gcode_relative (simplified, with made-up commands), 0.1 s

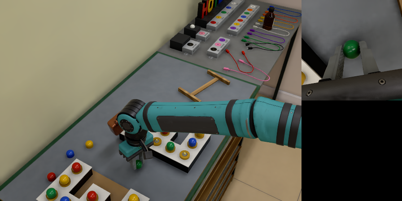R 772 101 40, 0 0 -100, 20 98 0, 27. Camera 309 613 927, 46 -59 -66, -80 -60 -2

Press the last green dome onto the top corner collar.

G91 G1 X14.8 Y-13.4 Z10.7 A0.0 B0.0 C-1.9 S14.3
